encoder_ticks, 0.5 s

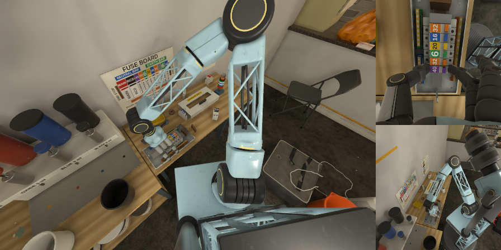R joints 10 42 77 135 -58 63 -104, 348 292 79, 8 -19 -98, -85 -53 4, 37, tips 0 -30 175, 30 95 176, 0 30 178, -30 97 176. Torso joints 468. Camera 9 193 757, 55 -8 -83, -15 -99 0
2166,2525,2926,3588,1384,2760,864,37,0,-30,175,30,95,176,0,30,178,-30,97,176,468

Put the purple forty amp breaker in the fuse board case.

2154,2535,2905,3592,1368,2751,872,22,0,8,158,30,96,176,0,-27,145,-30,98,175,467
